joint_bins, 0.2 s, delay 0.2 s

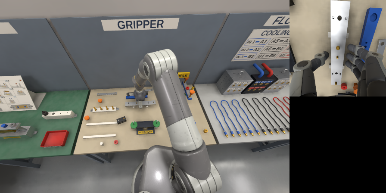R joints -32 51 -1 96 -10 39 8, 552 298 883, 0 0 -100, 97 23 0, 55, tips 0 -40 176, 30 38 178, 0 38 178, -30 38 178. Torso joints 866. Base. Camera 13 169 1726, 59 10 -80, 17 -99 0

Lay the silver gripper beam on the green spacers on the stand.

128 128 128 128 128 128 128 37 128 131 126 128 127 128 128 127 127 128 127 128 128 128 128 128
